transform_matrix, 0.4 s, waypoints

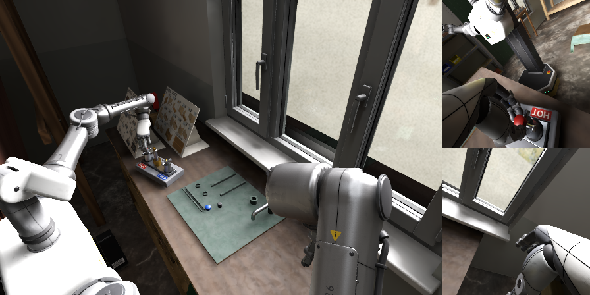R 455 -480 1224, 0 1 -100, 88 -48 0, 104, tips 9 -10 133, 25 112 135, 7 113 135, -11 113 131. L 582 562 912, 2 -1 -100, 58 81 0, 17, tips 16 -33 134, 26 -67 135, 7 -66 136, -12 -46 60. Base. Camera 101 -566 1690, 55 61 -57, 71 -70 -5
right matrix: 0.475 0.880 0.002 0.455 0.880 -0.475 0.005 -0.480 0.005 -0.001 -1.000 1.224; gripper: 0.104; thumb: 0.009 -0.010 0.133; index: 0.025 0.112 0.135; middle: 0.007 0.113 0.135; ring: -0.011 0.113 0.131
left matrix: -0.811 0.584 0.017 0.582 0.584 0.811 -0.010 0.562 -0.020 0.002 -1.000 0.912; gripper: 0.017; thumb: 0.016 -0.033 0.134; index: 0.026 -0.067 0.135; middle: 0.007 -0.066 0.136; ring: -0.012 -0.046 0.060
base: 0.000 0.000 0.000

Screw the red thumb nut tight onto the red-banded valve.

right matrix: 0.475 0.880 0.002 0.455 0.880 -0.475 0.008 -0.480 0.007 -0.002 -1.000 1.224
left matrix: -0.423 0.906 -0.004 0.582 0.906 0.423 0.000 0.562 0.001 -0.003 -1.000 0.912; gripper: 0.003; thumb: 0.016 -0.045 0.131; index: 0.025 -0.062 0.134; middle: 0.006 -0.060 0.133
